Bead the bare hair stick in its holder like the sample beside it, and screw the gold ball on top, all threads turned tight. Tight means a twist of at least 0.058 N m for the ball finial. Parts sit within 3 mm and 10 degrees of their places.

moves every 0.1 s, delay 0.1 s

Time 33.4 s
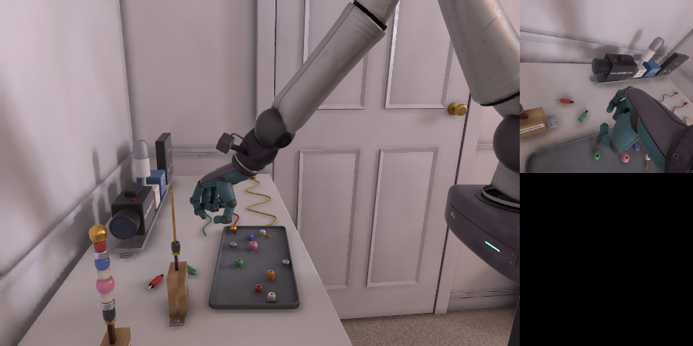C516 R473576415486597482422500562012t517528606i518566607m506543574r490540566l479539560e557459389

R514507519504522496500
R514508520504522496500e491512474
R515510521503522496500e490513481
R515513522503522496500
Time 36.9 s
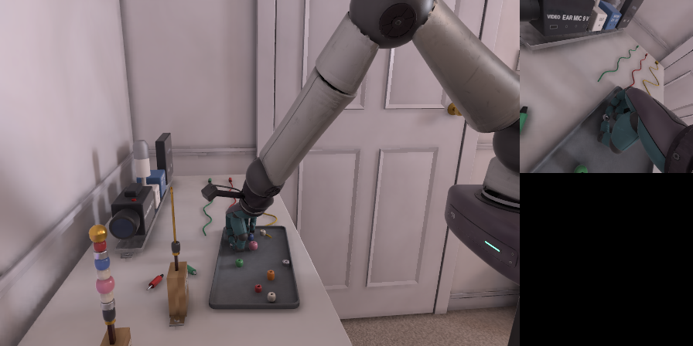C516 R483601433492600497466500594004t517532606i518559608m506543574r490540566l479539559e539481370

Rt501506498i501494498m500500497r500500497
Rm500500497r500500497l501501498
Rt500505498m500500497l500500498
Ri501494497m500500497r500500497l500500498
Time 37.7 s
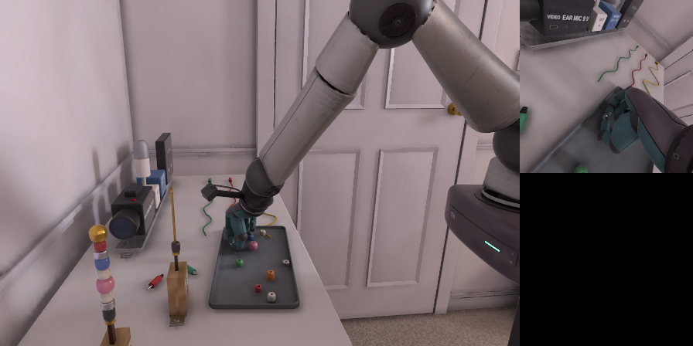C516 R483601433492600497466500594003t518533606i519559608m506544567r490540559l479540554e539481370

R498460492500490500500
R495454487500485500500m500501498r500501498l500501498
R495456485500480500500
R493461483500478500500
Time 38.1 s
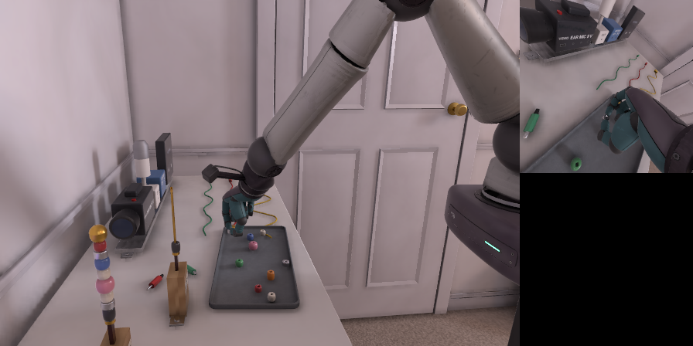C516 R482589431492600496457500590003t518533606i519559608m506544564r490541557l478541552e546471373

R493466483500477500500
R493469482500476500500
R493472482500476500500
R493473482500476500500
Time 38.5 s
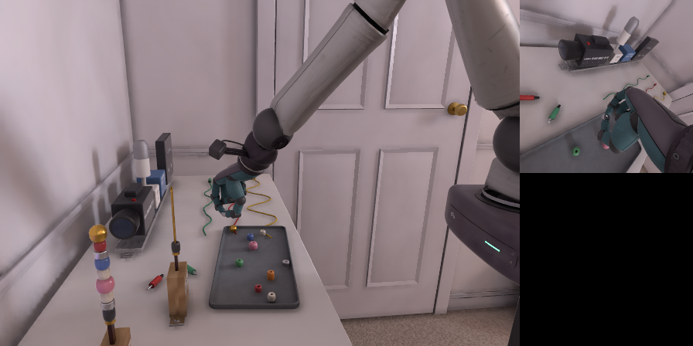C516 R479576425493600495435500576003t518533606i519559608m506545563r490542556l478542551e556460381

R493474482499477500500
R493474482499477500500
R493475482499477500500
R493476482500476500500
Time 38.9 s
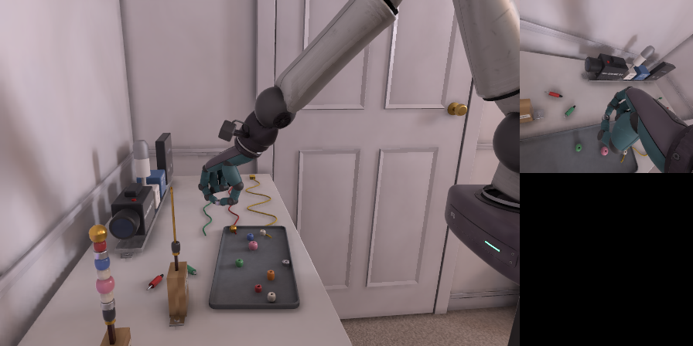C516 R476567417496600493414500551003t518533606i519559608m506545563r490542556l478542551e566453398

R492476481500476500500e518499549
R492476480500476501500e515502548
R491476478499476501500
R491476477499476500500
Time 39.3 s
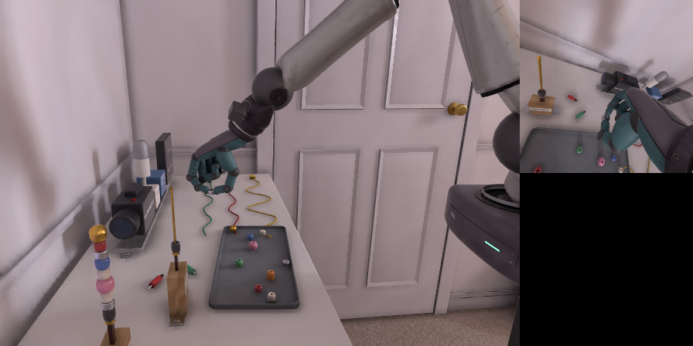C516 R474560412498600493404500529003t518533606i519559608m506545563r490542556l478542551e571452410

R490476475499476500500
R489475473499477500500
R488474470499477501500
R487476466500478500500
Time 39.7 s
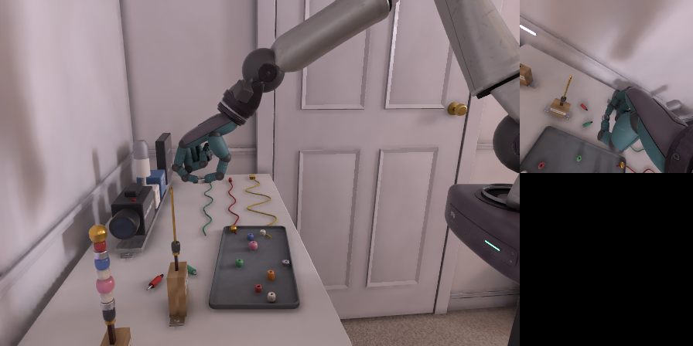C516 R470551404500600492400500501003t518533606i519559608m506545563r490542556l478542551e573456424

R486480463500480500500
R486487463500487500500
R488493467
R491497475
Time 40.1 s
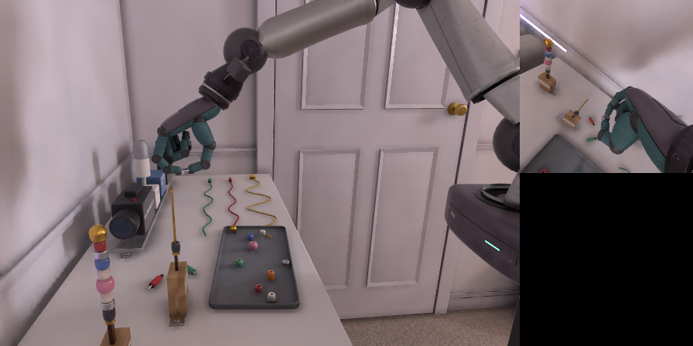C516 R465544392502600492403500477003t518533606i519559608m506545563r490542556l478542551e569461429

R494500483499499500500
hold
hold
R501499499500500501500
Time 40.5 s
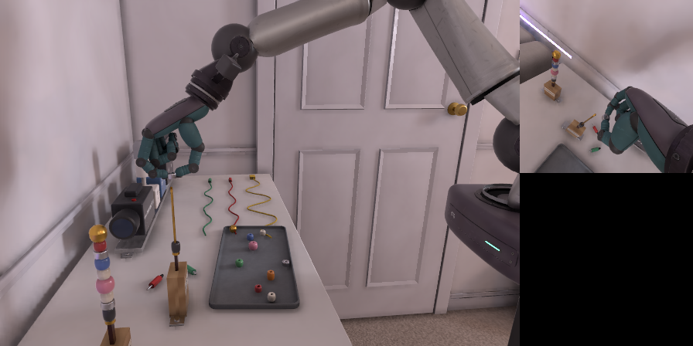C516 R462544385502600492403500475003t518533606i519559608m506545563r490542556l478542551e565462426

Rt500505498i501493496r499501500
hold
hold
hold
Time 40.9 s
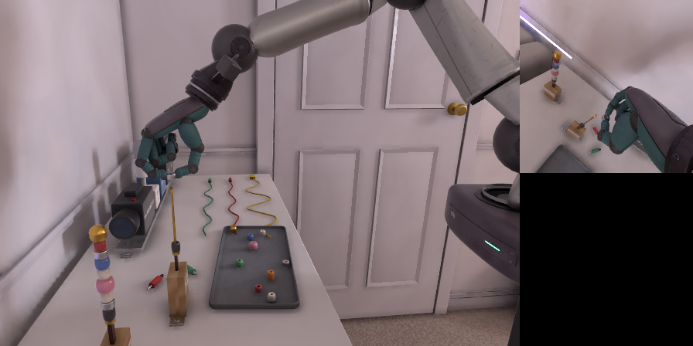C516 R462544384502600492403500475003t518533606i518559608m506545563r490542556l478542551e566461425

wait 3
R502499498
R502499495
R503500491
R503500489
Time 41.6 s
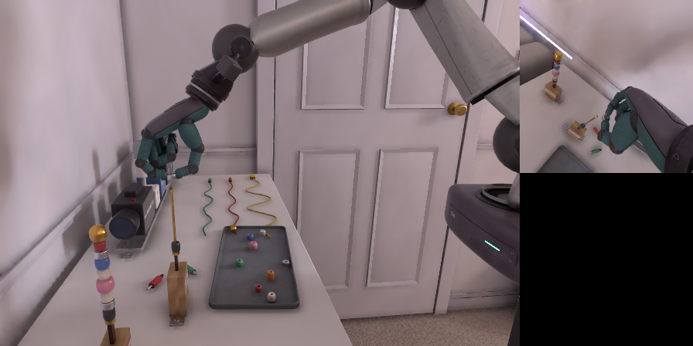C516 R462544383502600492403499475003t518533606i518559608m506545563r490543556l478542551e566461425

R503502491
R503504494
R502505498
R501506499
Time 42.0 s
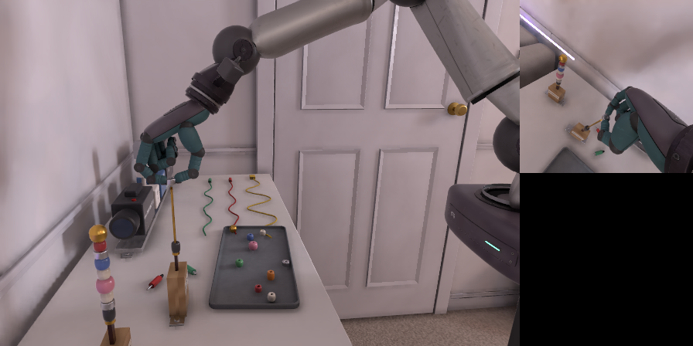C516 R463545380502600492403500475003t518533606i518559608m506545563r490543556l478542551e565461423

R501505500
R501504500
hold
hold
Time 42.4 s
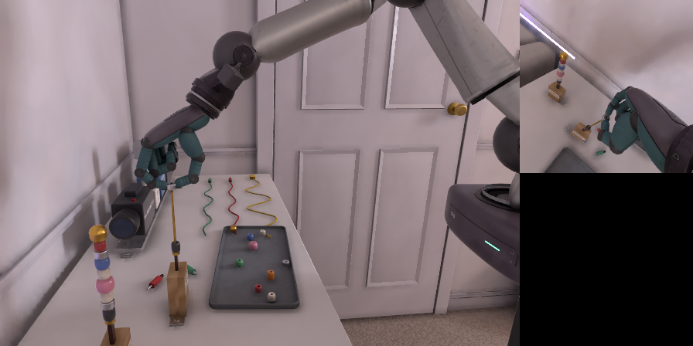C516 R463547380502600492403499475003t518533606i518559608m506545563r490543556l478542551e564461423

R501500500
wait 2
R501501500499500499500
R501504501497500499500
R501507501494500498500t499504499
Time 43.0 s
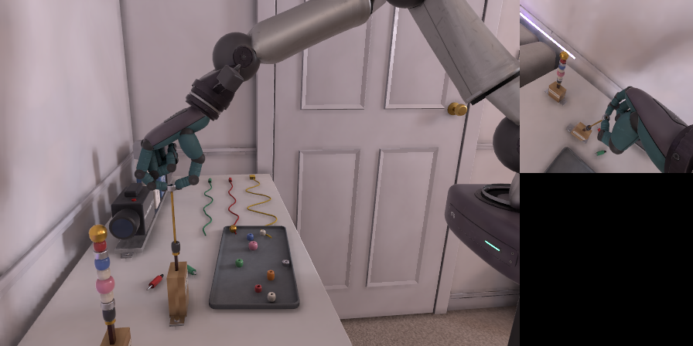C516 R463548380502600491403500475003t518533606i518559608m506545563r490543556l478542551e564461423

R501509501492500498500
R501510501490500497500
R501510501489500497500
R501509502489500497500
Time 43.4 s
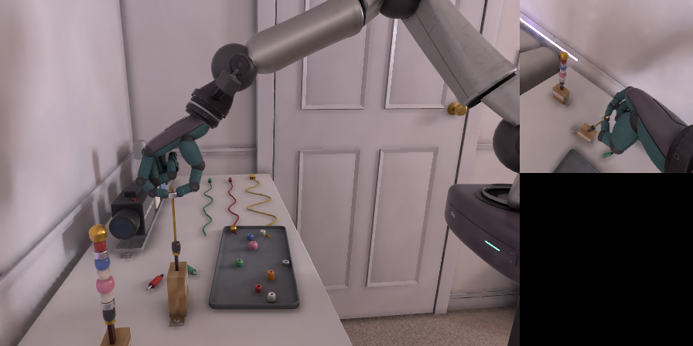C516 R463551380505598481403500475003t517533607i518558608m506545563r490543556l478542551e563465428

R500509502489500497500
R501509501489500497500
R501511501488500497500
R501513500489500498500
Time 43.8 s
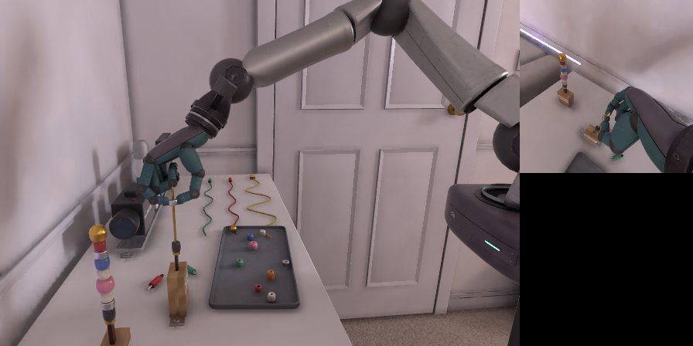C516 R463554380509595469403500475004t517533607i518558608m506545563r490543556l478542551e561472436

R501518501491500498500
R501524500e492524515
R501528501497500499500
R501528500
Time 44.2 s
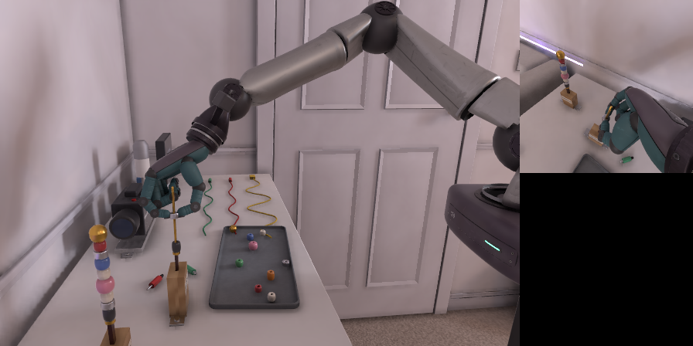C516 R463561380510591460403500475004t517533607i518558608m506545563r490543556l478542551e559480443

R501524500
R501517499
R501511500t501504498i501495497
R501505500t500501499i500498499
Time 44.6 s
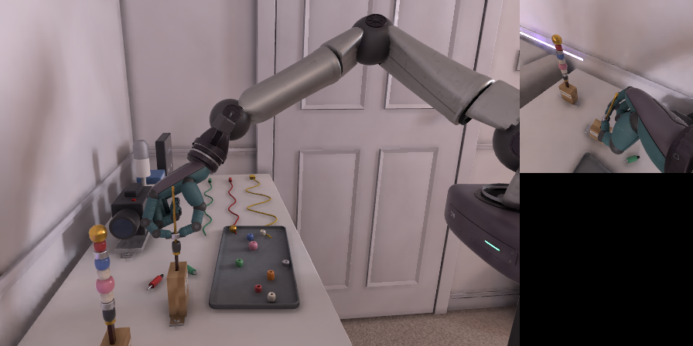C516 R463569380511590459403500475004t517533607i518558608m506545563r490543556l478542551e556486445

Rt500499500i500501500
Rt500496501i500503500
Rt499494501i499505500
Rt499493500i499509499m500499505r500500503l500499504
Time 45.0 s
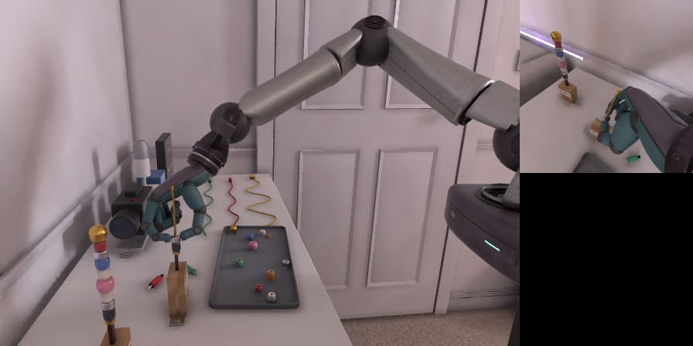C516 R463570380511591459403500475007t517531607i518561608m506545563r490543556l478542551e556486445

Rt500496500i499507500m500500506r500499504l500499503
Rt500498499m500500506r500498507l501498506
Rt500500499m500500506r500499504l500499503
Rm500499505r500501503l500500503
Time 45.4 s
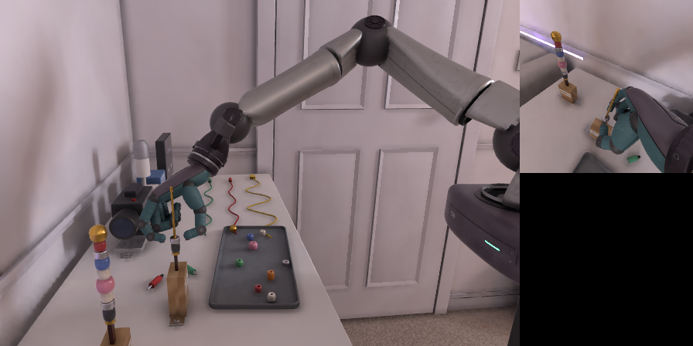C516 R463570380511591459403500475016t517525607i517568608m506544569r490541561l478540556e556486445

Rr500500502l500500502
Rm500500502r500500502
hold
Rr500500501l501500501
R501500501r500499502
R499499506t500503499i500497499m500500499r500499501
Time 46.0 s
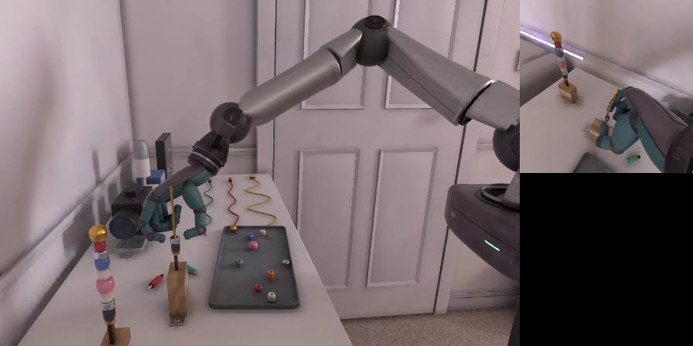C516 R463570380511591459403500475016t517525606i517568608m506544574r490541565l478540559e556486445

R499499513t500501500i500499500m500500501r500499501
R501499523501500501500t500502499i500498499m500500499
R509500529t500500501i500500501m500500501l500499501
R525504528503499501500t500501500i500498500m500500499l500499500
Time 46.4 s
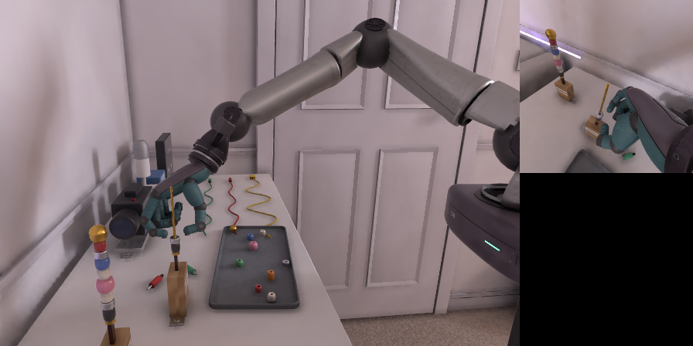C516 R463570386510591460403500475013t517527606i517567607m506543574r490540566l479539559e559488448

R541508521505497501500t501504499i501496499m500500497r500500497l500500498
R555512511507496502500t501500500i500499500m500500501r500501500l501500500
R562515503508496502500r500500501
R565519497508496502500m500500502
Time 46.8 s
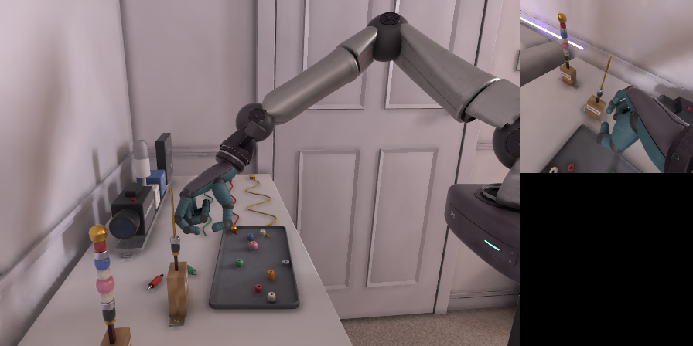C516 R477573392510593465404500472010t518529606i518565607m506543573r490540565l479539559e566484452

R563523493507496502500i500501500l500500501
R556527491506496502500
R547530491505496502500
R534531492
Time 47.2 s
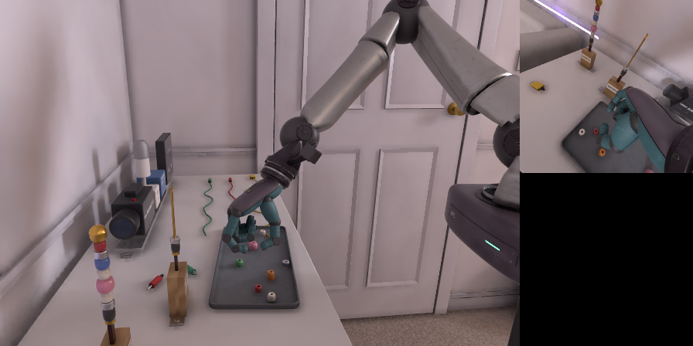C516 R498581389509596474405500468012t518528606i518566607m506543574r490540566l479539560e575475450

R521529494
R511523496
R505516498
hold
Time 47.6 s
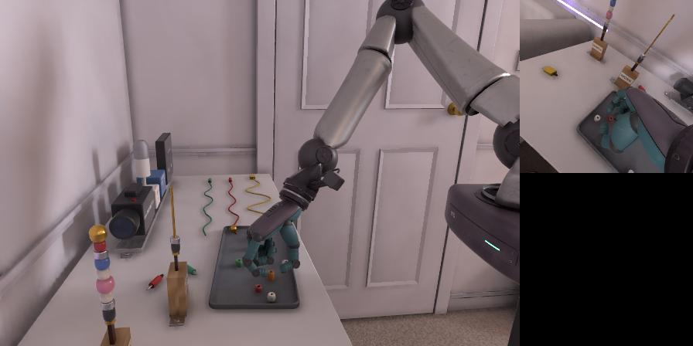C516 R505591388508597476406500466012t518528606i518566607m506543574r490540566l479539560e571475448

R501503499
hold
hold
hold
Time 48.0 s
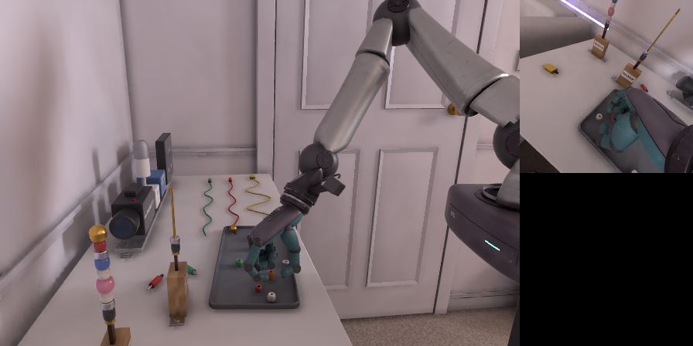C516 R505592387508597476406500466012t518528606i518566607m506543574r490540566l479539560e570476448

R500502497
R498505494
R497511492
R496515493
R498516494
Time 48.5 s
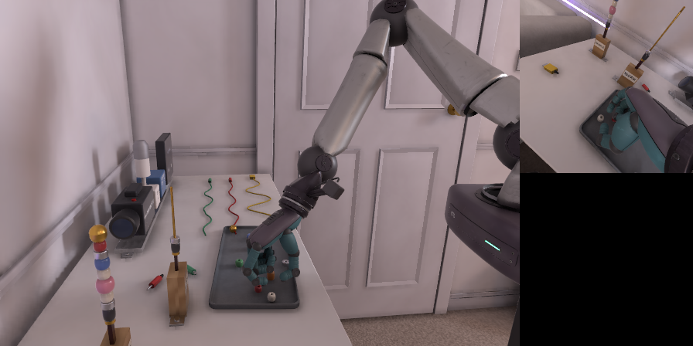C516 R504594386509597476406500466012t518528606i518566607m506543574r490540566l479539560e567477446

R499514497
R500510499
R500506500
R501503500
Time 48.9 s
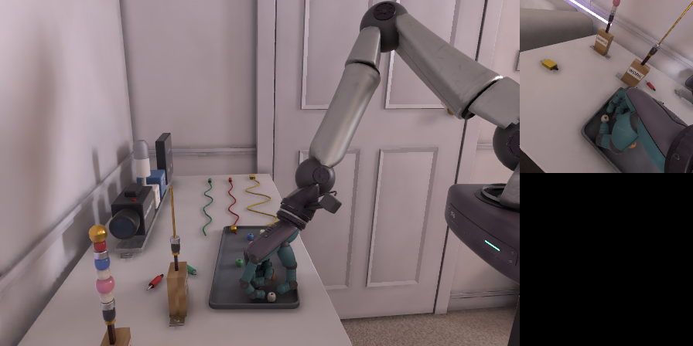C516 R503599384509597476406500466012t518528606i518566607m506543574r490540566l479539560e562480445

hold
hold
Rt500505500i501495500
hold
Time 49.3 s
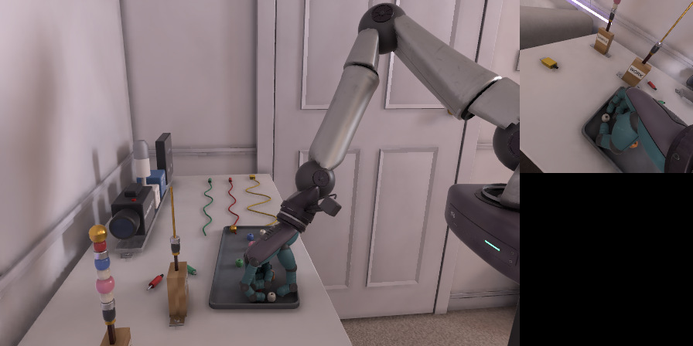C516 R503600384508597476406500466012t518528606i518566607m506543574r490540566l479539560e562480445

Ri500495500
Ri500495500
Rt500501500i500495500
Rt500502500i501495500
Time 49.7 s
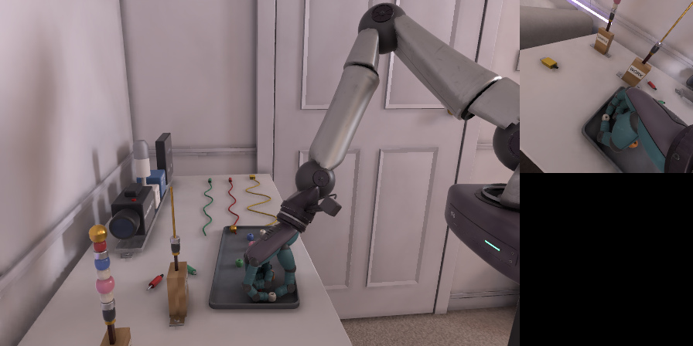C516 R503600384508597476406500466004t518533606i518560608m507543574r490540566l479539560e562480445

Rt500499499i500499499
Rt500502498i500498498m500500498r500500498l500500498
Rt501504497i501496497m500500497r500500497l501500497
Rt501505498m500500497
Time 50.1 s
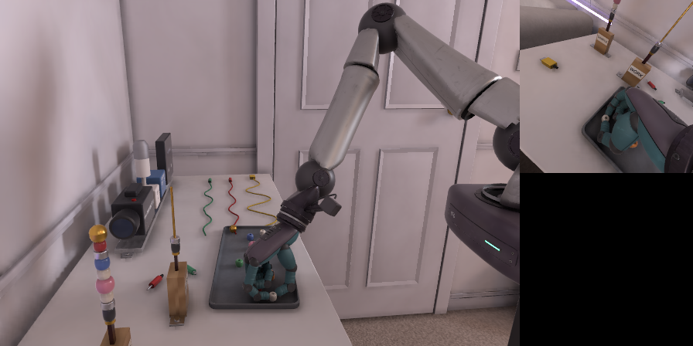C516 R503600384508597476406500466003t518532606i518558607m507543573r490540566l479539559e562480445

Rt500506498i501494498m500500497r500500497l501501497
Rm500500497r500500497
Ri501493497m500500497l500500498
Rm500500497r500500497l500500498
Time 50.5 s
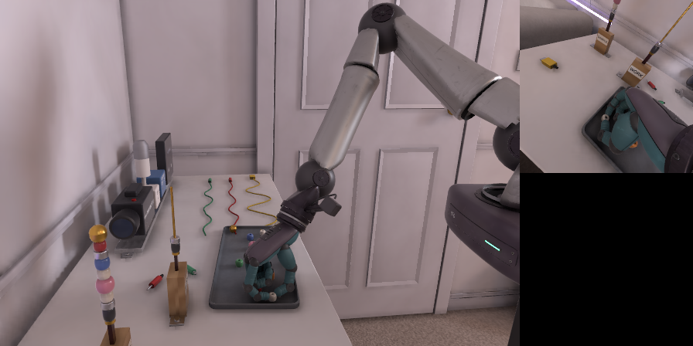C516 R503600384508597476406500466002t518534606i518558608m507543569r490540562l479540556e562480445

hold
Rm500500497r500501497l500501498
R501499500
R501493500m500500497r500501498l500501498
R500485499
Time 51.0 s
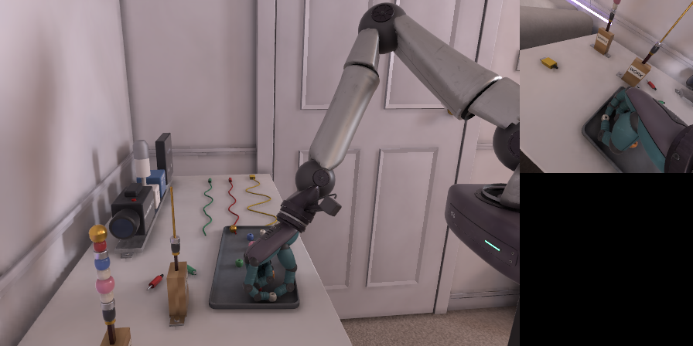C516 R503600384508597476406500466002t518534606i518558608m507544565r490541558l479540553e562480445

R499469499500501500500m500501498r500501498
R497455499
R492443500500502500500m500501499l500501499
R487437500500502500500r499501499
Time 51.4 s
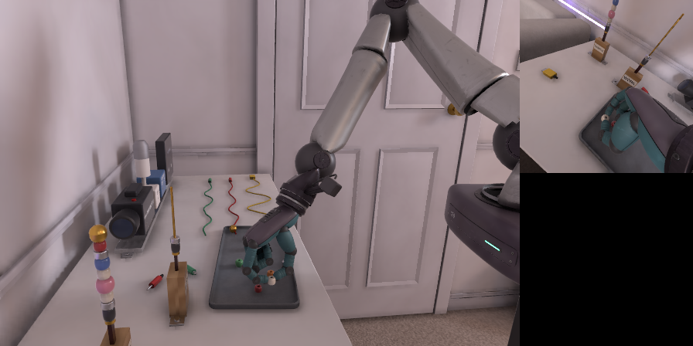C516 R502587384508597476405500467003t518534606i518558608m507545563r490542556l478541551e570472444

R479436500500503500500
R473437500500503500500
R467440499500503500500e513487491
R462443499500503500500
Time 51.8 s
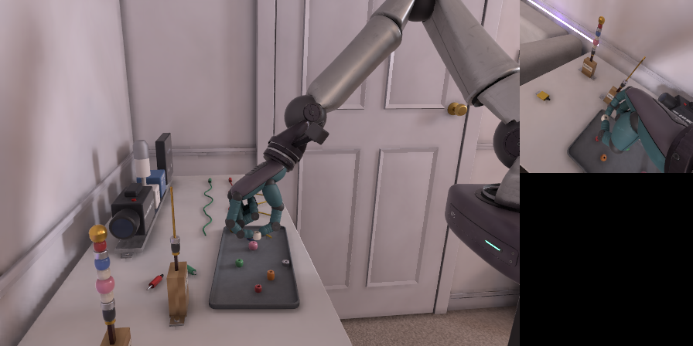C516 R495567384507597476405500470003t518534606i518558608m507545563r490542556l478542551e577465441

R457447500500504500500
R453452500
R452459499499503500500
R453468499
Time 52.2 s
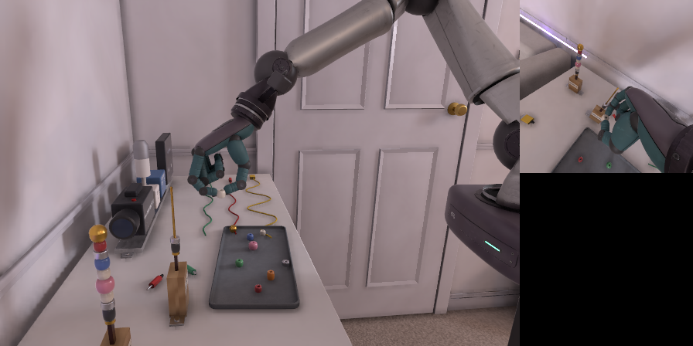C516 R479550384507597475403500474003t518534606i518558608m507545563r490542556l478542551e577462437

R458480499
R464490500
R474498500
R484500500
